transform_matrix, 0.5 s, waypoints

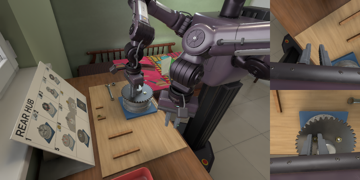R 458 -23 132, 0 0 -100, 9 -100 0, 12. L 399 217 168, 0 0 -100, 80 -60 0, 19. Base. Camera 633 459 552, -28 -74 -61, -94 34 2
right matrix: 0.996 0.093 0.000 0.458 0.093 -0.996 0.002 -0.023 0.000 -0.002 -1.000 0.132; gripper: 0.012
left matrix: 0.603 0.798 -0.002 0.399 0.798 -0.603 -0.001 0.217 -0.002 0.000 -1.000 0.168; gripper: 0.019
base: 0.000 0.000 0.000

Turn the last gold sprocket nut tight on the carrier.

right matrix: 0.909 0.417 -0.002 0.457 0.417 -0.909 0.000 -0.021 -0.002 0.000 -1.000 0.132; gripper: 0.027
